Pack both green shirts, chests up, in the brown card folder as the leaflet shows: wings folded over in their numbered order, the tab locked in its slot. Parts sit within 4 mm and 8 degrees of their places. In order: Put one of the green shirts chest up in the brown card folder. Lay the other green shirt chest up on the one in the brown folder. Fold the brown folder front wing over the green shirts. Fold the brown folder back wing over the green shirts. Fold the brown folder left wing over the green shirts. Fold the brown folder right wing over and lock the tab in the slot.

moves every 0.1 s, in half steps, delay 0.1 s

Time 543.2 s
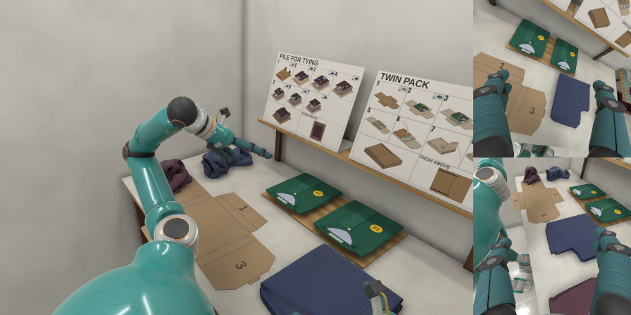C527 R542620338475550583595496530126t500425646i512574647m488574647e556657254 L505598443566567535569466436126t500575645i512426647m488426647e423606461

hold
Le514504510
Le537512525
Le549516531
Le552514527
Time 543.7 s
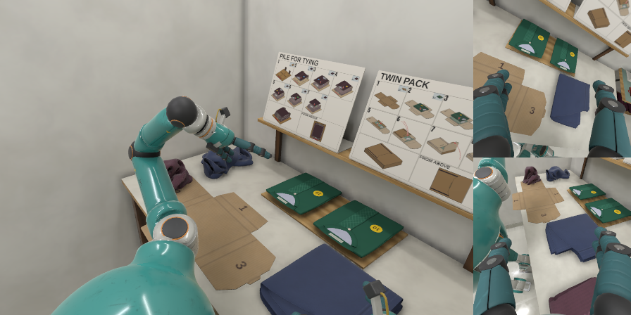C527 R542620338475550583595496530126t500425646i512574647m488574647e556657254 L505598442566567534568466436126t500575645i512426647m488426647e427607464

L499500502e549512524
Le543510518
L500500500
hold
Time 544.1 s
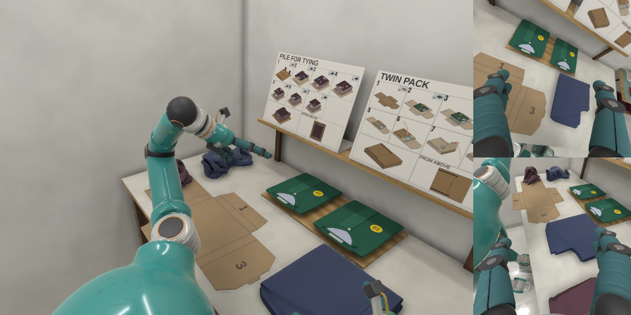C527 R542620338475550583595497530126t500425646i512574647m488574647e556657254 L505598443566567534569466436126t500575645i512426647m488426647e437610469

hold
hold
R500496500 L500498500e494496498
R498486499e495476482 L498486499e477482491
R498472499e490454468 L496472499e461466485
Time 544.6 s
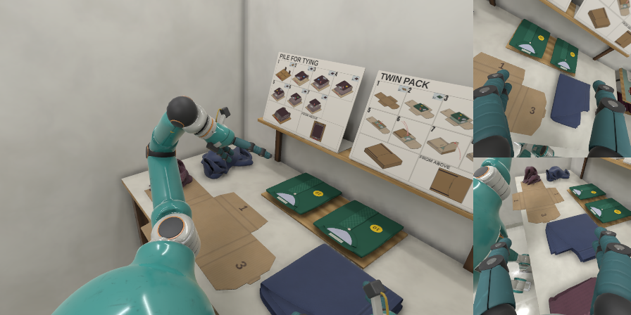C527 R542620338475550583595496530126t500425646i512574647m488574647e556657254 L505598443566567535569466436126t500575645i512426647m488426647e438610469

R499458498501500498500e490442470 L496458499501500498500e461454483
R498448499e491434479 L499448498e471446485
R500452500e490442485 L498452499e475448487
R500460500e489450487 L498460499e474454488
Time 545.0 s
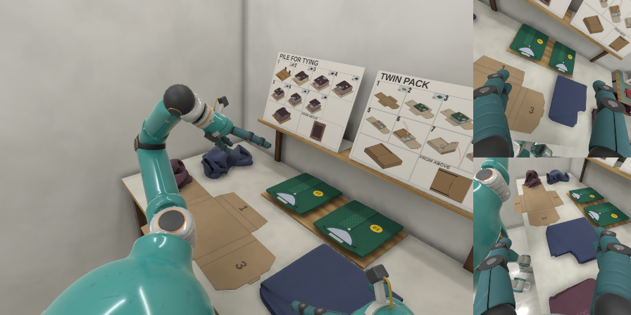C527 R541611338476550583595496530126t500425646i512574647m488574647e554644249 L505589442566566535569465436126t500575645i512426647m488426647e431600465

R500462500501500498500e489454488 L498460499e477456491
R498460499e488452490 L498460499501500498500e479454492
R498458499e486448490 L500458500e476450491
R500460500e484450489 L500460500e474450490
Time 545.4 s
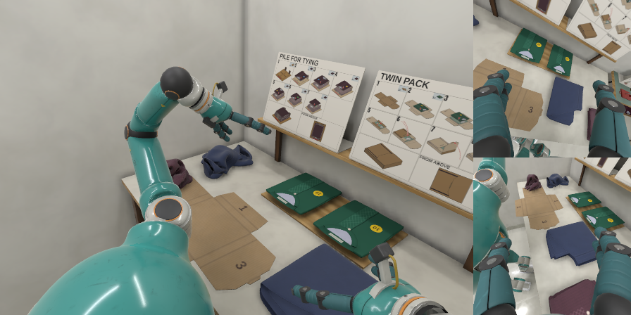C527 R541602338476550583595495531126t500425646i512574647m488574647e552633246 L504580442566566535568465436126t500575645i512426647m488426647e426589463

R500460500e484450489 L498460499e476448491
R500462500e482452491 L500462500e476448491
R502468501e478454490 L502466501e472444488
R504480501499500502500e474462488 L504476499499500502500e468444487
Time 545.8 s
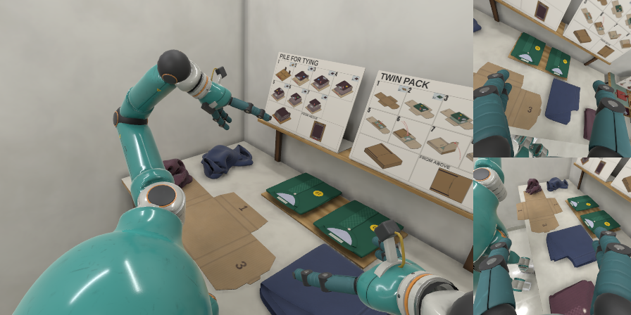C527 R541592338476550583595495530126t500425646i512574647m488574647e548622244 L504571442567566535568465436126t500575645i512426647m488426647e421578461

R504494499499500504500e480480490 L508490500e474460488
R504506499 L508502502499500502500e488484492
hold
hold
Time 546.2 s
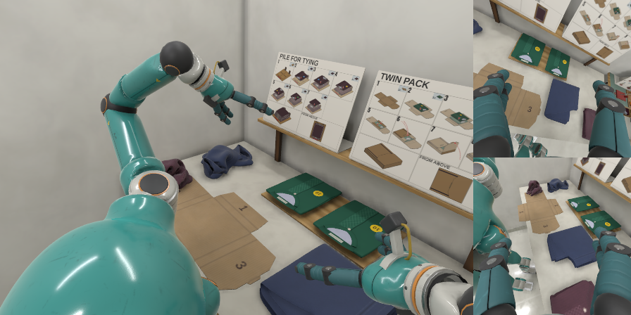C527 R542590338475550583595497531126t500425646i512574647m488574647e544618242 L505568443566567535569466436126t500575645i512426647m488426647e416569459

hold
hold
R500498500
hold
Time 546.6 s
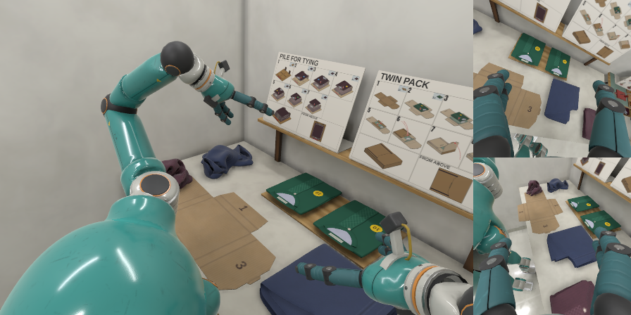C527 R542590338475550583595497531126t500425646i512574647m488574647e545618242 L506568443566567535569466436126t500575645i512426647m488426647e416569459

hold
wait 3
L501500498
L505502497502504501500
L510504495503508503500
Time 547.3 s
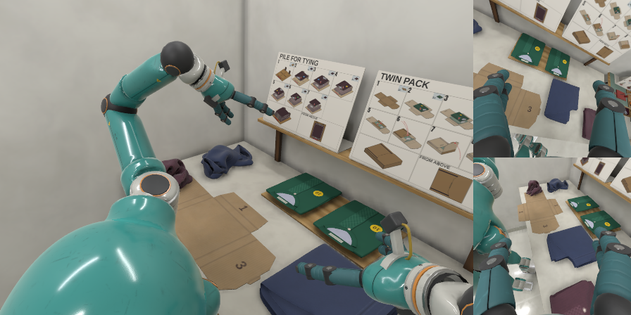C527 R542590338475550583595497530126t500425646i512574647m488574647e545618242 L506568442566567535569466436126t500575645i512426647m488426647e416569459

L519508491507510506500
L526512489510514509500e525490507
L534516485512520510500e527490508
L539520480514524510500e538492513
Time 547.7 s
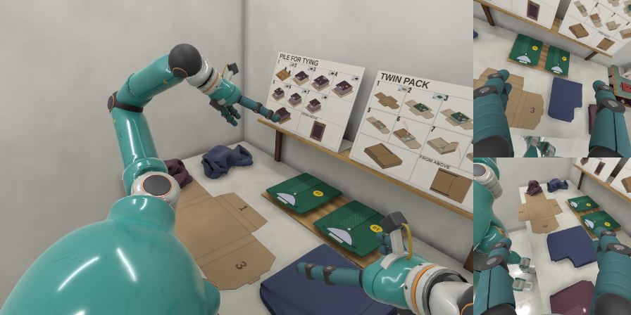C527 R542590338475550583595497530126t500425646i512574647m488574647e545618242 L511570440565568533564474427126t500575645i512426647m488426647e420568460

L542526477516528511500e546496515
L547532474515532513500e551500517
L549538473515534513500e555506518
L550544471513538512500e559514521
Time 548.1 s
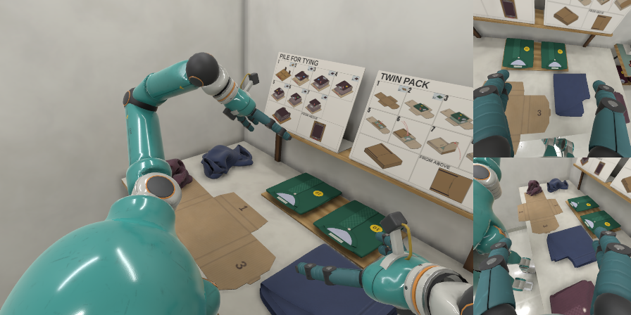C527 R542590338475550583595497530126t500425646i512574647m488574647e545618242 L521577435565571526548488413126t500575645i512426647m488426647e430567464

L549550468511540512500e560522521
L547554468509540511500e559530521
L545560467507542510500e559540521
L538558467506542508500e554550522
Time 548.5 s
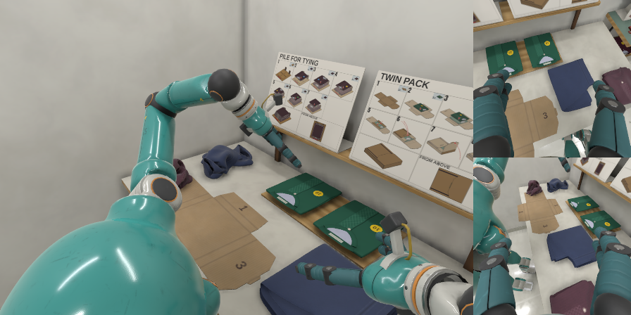C527 R542590338475550583595497530126t500425646i512574647m488574647e545618242 L531589428564576513520499402126t500575645i512426647m488426647e443572469

L534560470503540505500e544558521
L529562477499538502500e534572520
L524562482498536499500e527578516
L518560487497532497500e517582513
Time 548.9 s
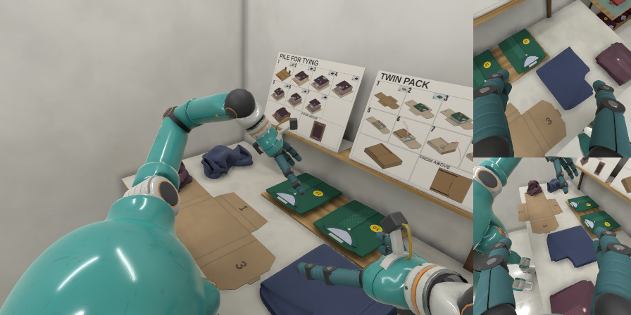C527 R542590338475550583595497530126t500425646i512574647m488574647e545617242 L538601422563578497493502400126t500575645i512426647m488426647e453585473

L513556491495526495500e505584510
L508554500493522494500e496586505
L504550507493518494500e485580502
L501548513496514493500e478574498
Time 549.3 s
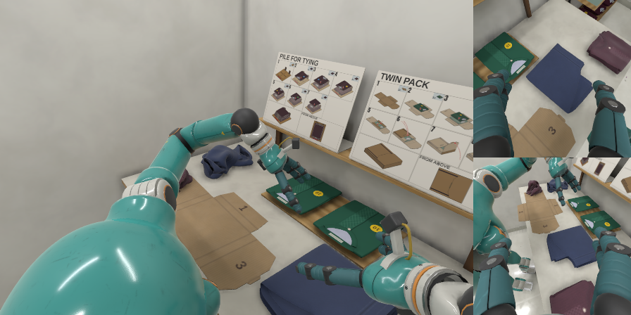C527 R542590338475550583595496530126t500425646i512574647m488574647e545617242 L541614420563575481472499404126t500575645i512426647m488426647e455604476

L499542516496510491500e470570496
L496542522496508493500e467564493
L493536523498506493500e463556491
L491532524500502494500e463548490
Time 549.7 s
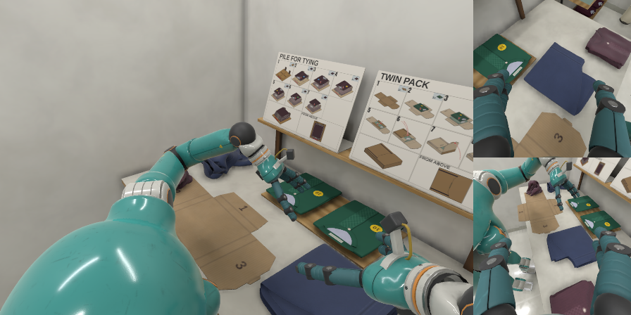C527 R542590338475550583595497530126t500425646i512574647m488574647e545618242 L541625425565571472463497407126t500575645i512426647m488426647e448620475

L489530524500500494500e464540488
L490526522499498496500e465534490
L492520521501498496500e474524490
L493516517e481518493
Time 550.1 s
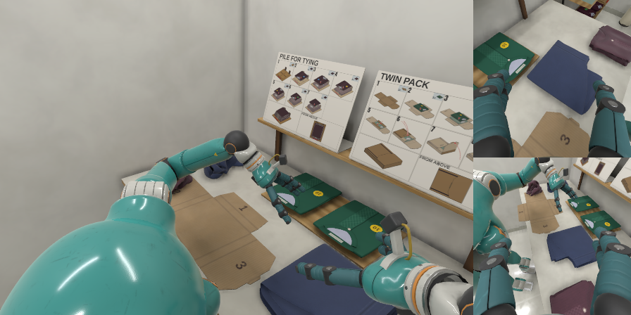C527 R542590338475550583595497530126t500425646i512574647m488574647e545618242 L538631430568568472463499407126t500575645i512426647m488426647e441629472

L495510511501500498500e485512496
L496506505
hold
hold
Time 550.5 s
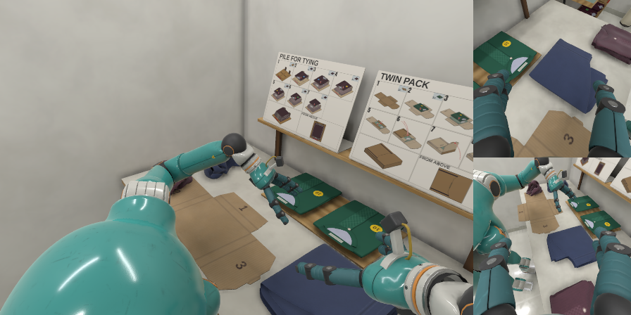C527 R542590338475550583595497530126t500425646i512574647m488574647e545618242 L537633432569567472463500407126t500575645i512426647m488426647e437632471

R500500500
hold
Le505508497
L499498502e522538488
Le540564476
L502500501501498498500e551572469
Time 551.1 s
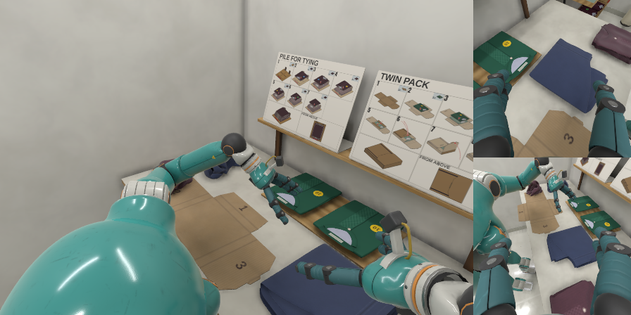C527 R542590338475550583595496530126t500425646i512574647m488574647e545617242 L537633432569567473463500407126t500575645i512426647m488426647e439636470

L502500501e556568464
L499500502e559562461
L499498502502500501500e562556457
Le565550454
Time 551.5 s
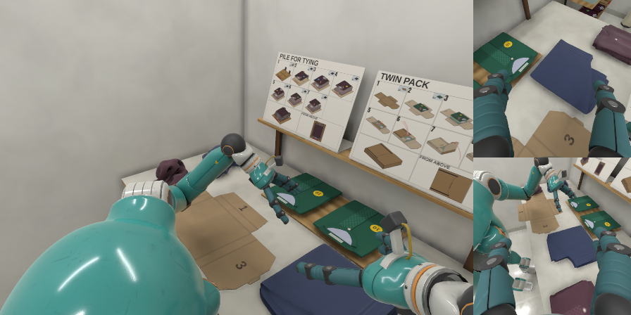C527 R542590338475550583595497530126t500425646i512574647m488574647e545617242 L537633432570566473464500407126t500575645i512426647m488426647e451651462

L501498502e568544451
Le566538450
Le543522466
hold
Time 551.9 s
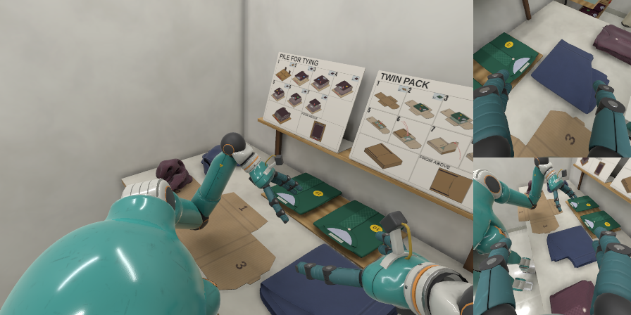C527 R542590338475550583595497530126t500425646i512574647m488574647e545617242 L537633432569567473463500407126t500575645i512426647m488426647e465662451

hold
hold
B500501501
B499503503
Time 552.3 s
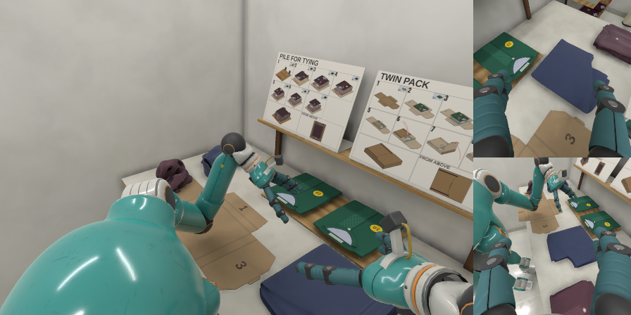C527 R542590338475550583595497530126t500425646i512574647m488574647e545617242 L537633432569567473463500407126t500575645i512426647m488426647e467662450

B499506506
B498510509
B497514512
B496517515
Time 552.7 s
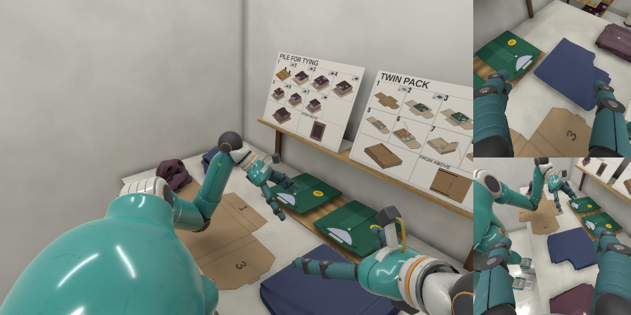C527 R541590342474549583595497532126t500425646i512574647m488574647e545617246 L535633436569567474465500406126t500575645i512426647m488426647e464662452

B496519518
B495522521
B494525524
B494528526
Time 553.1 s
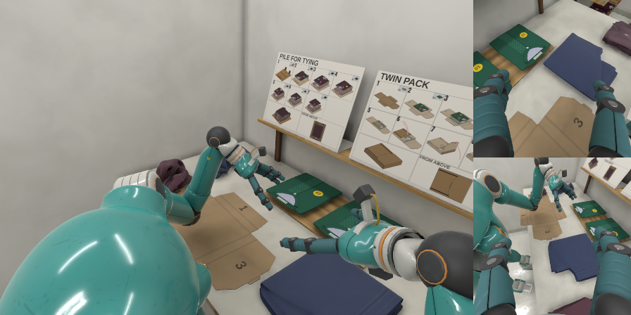C527 R537590355469550581593497537126t500425646i512574647m488574647e546617260 L525633448571567478470500405126t500575645i512426647m488426647e454662461

B494530527
B493531529
B492533531
B491535533
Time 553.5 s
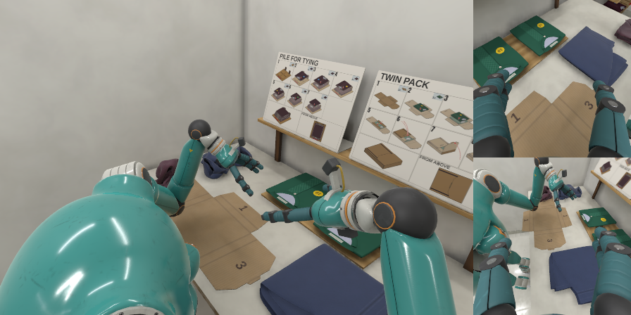C527 R530590372463550579590497544126t500425646i512574647m488574647e547617280 L512633464572567483477500403126t500575645i512426647m488426647e438662473

B491536534
B491537535
B492538535
B492538536
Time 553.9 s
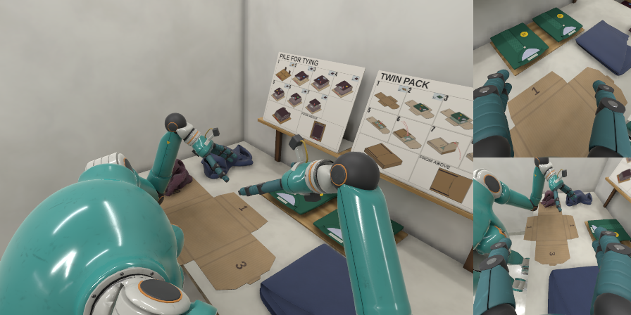C527 R517590398455550574584497554126t500425646i512574647m488574647e544617306 L489633487574567491489500401126t500575645i512426647m488426647e416662486

B491538536
B491538535
B491537534
B491536534
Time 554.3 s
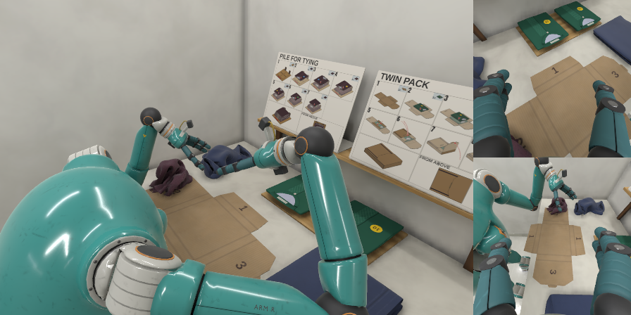C527 R502590421447550568578497563126t500425646i512574647m488574647e540617333 L464633507574567500500500400126t500575645i512426647m488426647e392662498

B492535533
B492534532
B492532530
B493530528
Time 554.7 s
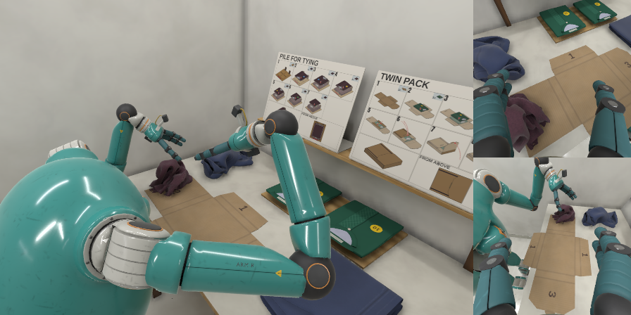C527 R486590441440550563571497571126t500425646i512574647m488574647e532617357 L439633522574567507510500400126t500575645i512426647m488426647e369662506

B494527526
B495525524
B495523521
B496520518
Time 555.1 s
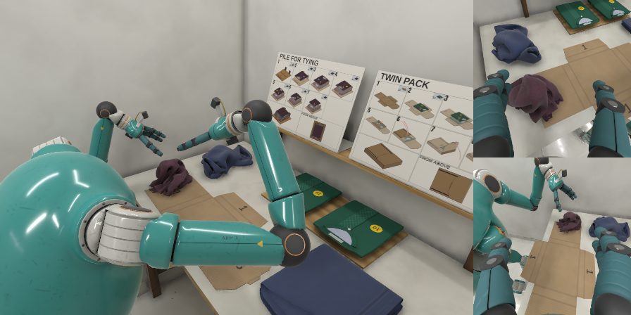C527 R472590455435550558565497576126t500425646i512574647m488574647e525617375 L419633533573567513518500402126t500575645i512426647m488426647e350662511

B496517516
B497514513
B498510510
B499507506
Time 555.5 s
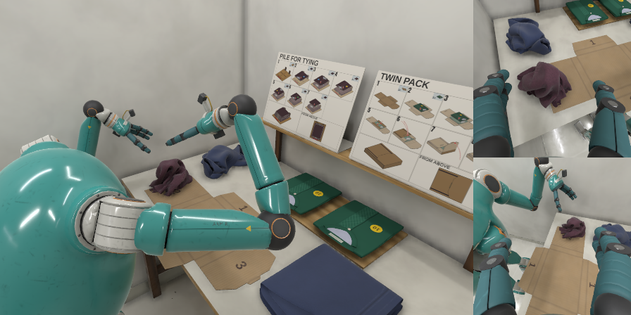C527 R463590463432550554561497579126t500425646i512574647m488574647e520617386 L406633538572567516522500403126t500575645i512426647m488426647e338662513

B499504503
hold
hold
hold
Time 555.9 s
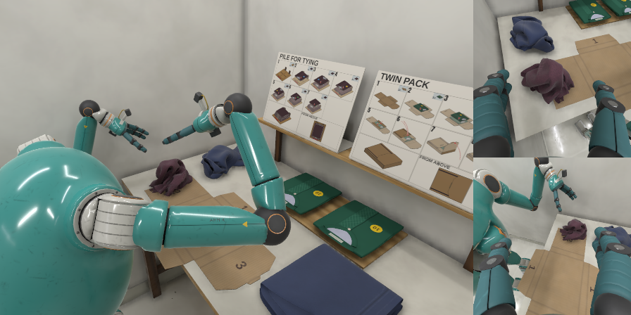C527 R460590466432550553560497580126t500425646i512574647m488574647e518617389 L402633540572567518524500403126t500575645i512426647m488426647e335662513

hold
hold
hold
hold
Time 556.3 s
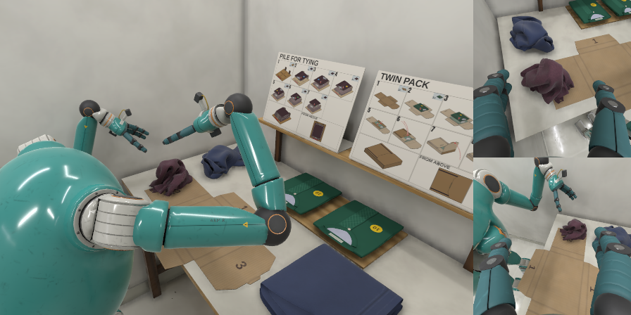C527 R460590466432550553560497580126t500425646i512574647m488574647e518617389 L402633540572567518524500403126t500575645i512426647m488426647e335662513

hold
R501500502
R502500507502502499500
R503500511505504497500
R506500516507506496500
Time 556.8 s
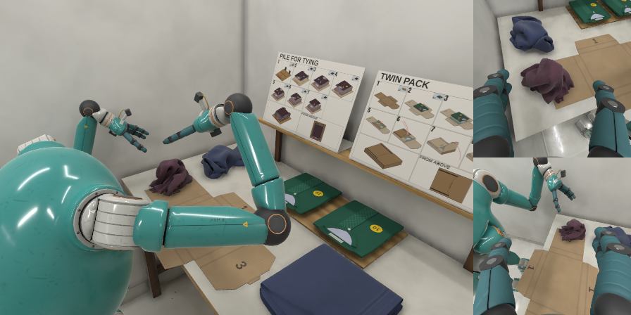C527 R461590467433549555561495579126t500425646i512574647m488574647e518617389 L402633540572567518524500403126t500575645i512426647m488426647e335662513

R509500521509508496500
R511498528512510495500
R512498532517512492500
R514496537520512489500
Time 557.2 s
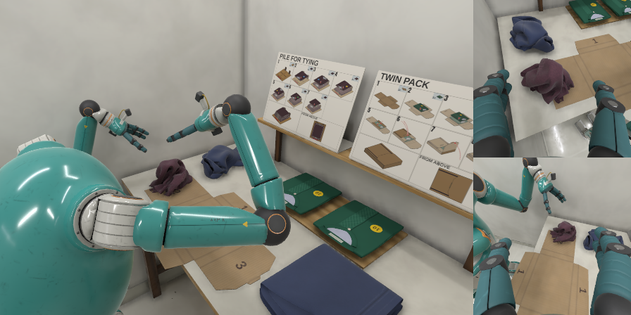C527 R463590472438547563566486574126t500425646i512574647m488574647e518618389 L402633539572567518524500403126t500575645i512426647m488426647e335662513

R518494540522514490500
R519490541524516488500e501498498
R523488542527516485500e501496496
R525482545530516482500
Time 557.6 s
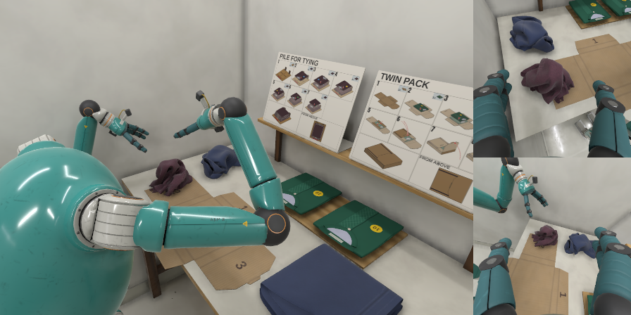C527 R467588482450540577571468563126t500425646i512574647m488574647e518618390 L402633540572567518524500403126t500575645i512426647m488426647e335662513

R523478544533516480500
R521474541536516477500e500502500
R523470538539514474500e501500498
R520462533542514470500e498502499
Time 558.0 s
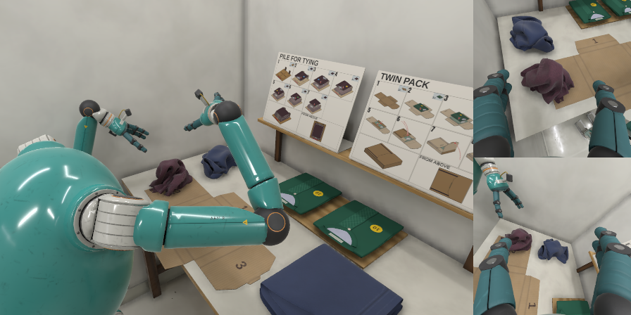C527 R473583492465526590570443543126t500425646i512574647m488574647e518619390 L402633540572567518524500403126t500575645i512426647m488426647e335662513

R515458527544514469500e498506501
R509452521545512465500e498504501
R502452515546510463500e499506504
R490446505549508460500e499504504
